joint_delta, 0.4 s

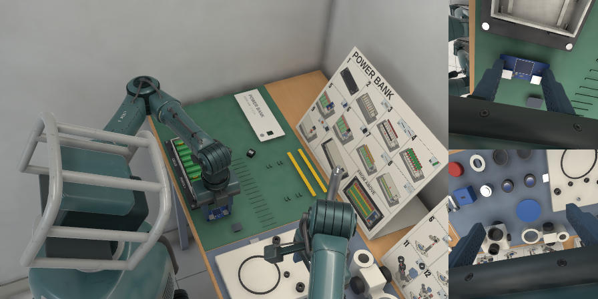R joints 141 42 -109 104 -50 98 -122, 376 -178 270, 0 0 -100, 0 100 0, 110. L joints 79 57 -80 134 86 -94 -14, 324 193 23, 1 -1 -100, 100 0 1, 52. Torso joints 247. Base. Camera 85 -511 1125, 23 61 -76, 93 -36 -1

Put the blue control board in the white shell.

L525558535505551478450492 B500500500
